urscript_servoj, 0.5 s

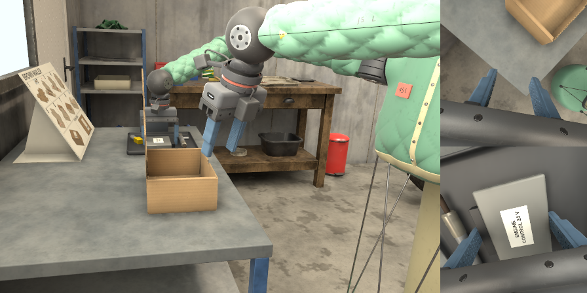R joints 106 58 -121 95 97 -72 -50, 805 -454 878, 0 0 -100, 99 -12 0, 98. L joints 110 50 -108 104 106 -67 -17, 807 211 1051, 13 -28 -95, -92 -40 -1, 50. Torso joints 627. Base. Camera 1026 853 1248, -31 -91 -28, -95 31 4
servoj([1.8504, 1.0115, -2.1153, 1.6540, 1.6937, -1.2507, -0.8715]) # right
rq_move(28) # right
servoj([1.9270, 0.8722, -1.8927, 1.8086, 1.8506, -1.1640, -0.2951]) # left
rq_move(138) # left
set_torso([0.627])
set_base([0.000, 0.000, 0.0000])

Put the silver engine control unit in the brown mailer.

servoj([1.8937, 1.0148, -2.1097, 1.6693, 1.7144, -1.2906, -0.8655]) # right
rq_move(51) # right
servoj([1.9268, 0.8735, -1.8930, 1.8105, 1.8496, -1.1630, -0.2945]) # left
set_base([0.000, 0.000, -0.0001])
